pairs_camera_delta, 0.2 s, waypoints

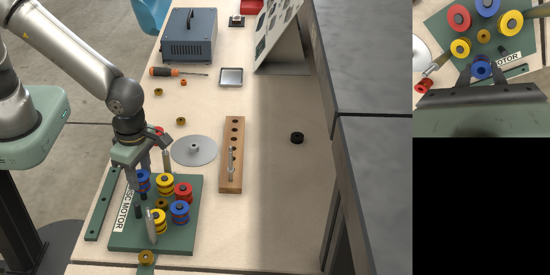R -151 91 992, 4 77 64, -43 59 -68, 41. Camera 782, -4 -77 -64

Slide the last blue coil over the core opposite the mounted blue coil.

position x=+0 y=+3 z=+2 grip=-10
